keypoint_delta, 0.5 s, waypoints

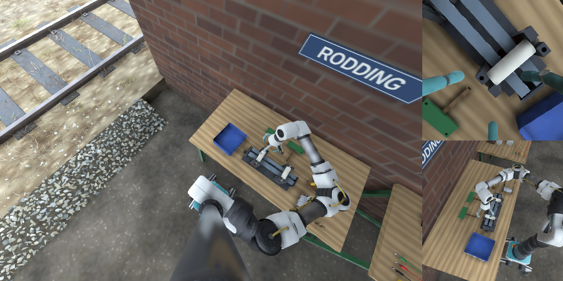R 386 952 310, 0 100 1, -94 0 35, 98, tips 0 -56 200, 48 28 200, -48 28 200. Base. Camera 1119, 0 93 36, 100 0 0

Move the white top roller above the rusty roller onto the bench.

R468513460478500471518499526t500500500i500500500m500500500 B500500500
